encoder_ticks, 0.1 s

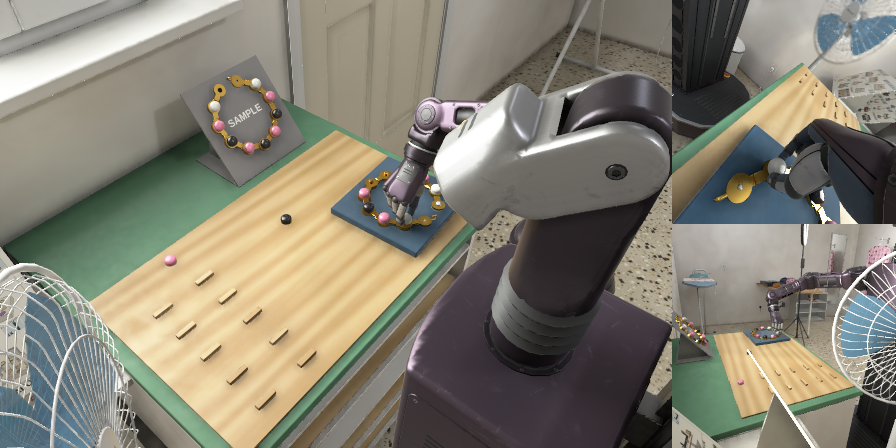R joints 66 77 -86 79 123 -72 -100, 394 -396 51, 0 -7 -100, 0 100 -7, 9, tips 13 25 104, 13 55 105, 5 38 53, -8 36 47, -18 35 43. Torso joints 580. Base. Camera 17 268 793, 45 -54 -71, -77 -64 0
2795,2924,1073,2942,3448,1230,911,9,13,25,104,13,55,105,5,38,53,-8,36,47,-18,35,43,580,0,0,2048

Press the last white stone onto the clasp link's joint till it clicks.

2785,2918,1071,2932,3451,1236,901,0,14,36,101,15,45,102,5,37,53,-9,36,47,-18,35,43,580,0,0,2048
